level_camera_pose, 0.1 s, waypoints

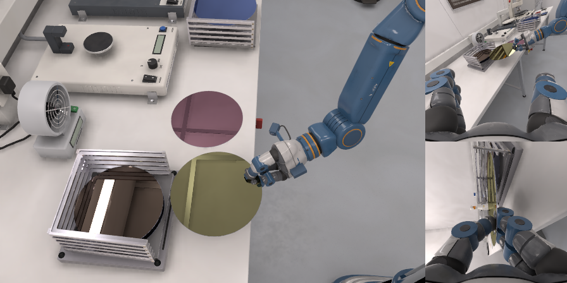R 55 742 428, -90 24 -37, 22 97 9, 0, tips 0 -10 115, 15 6 119, -15 7 119. L 174 598 52, -55 23 80, 83 28 49, 115, tips 0 72 116, 15 -71 117, -15 -71 117. Camera 842, -4 82 57, 100 5 0
R514685357410524463522597509000t500500500i500500500m500500500 L543649263445523580583528549115t500500500i500500500m500500500

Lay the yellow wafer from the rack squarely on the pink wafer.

R516685372408521467519598507000t500519484i500482487m500481487
